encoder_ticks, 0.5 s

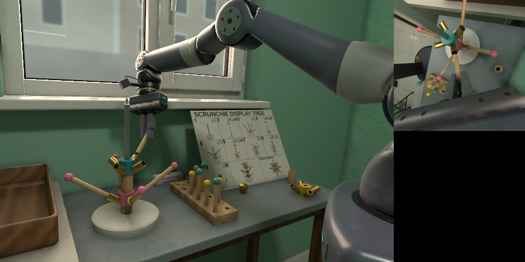R joints 13 72 26 15 99 74, 659 -85 207, -23 31 -92, 97 8 -21, 11. Torso joints 528. Camera 178 499 357, 47 -87 -17, -87 -48 5
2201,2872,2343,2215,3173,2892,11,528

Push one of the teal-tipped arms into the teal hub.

2191,2863,2377,2216,3145,2895,0,528
